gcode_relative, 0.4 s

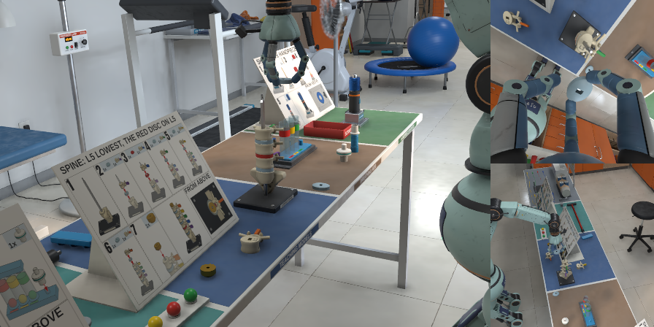R 468 -55 325, 0 0 -100, 4 -100 0, 46, tips 0 -28 145, 29 14 146, -29 14 146. Base. Camera -124 1202 590, 46 -83 -32, -88 -47 -5

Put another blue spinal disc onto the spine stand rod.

G91 G1 X25.7 Y4.7 Z-4.9 A0.0 B0.0 C0.5 S30.8
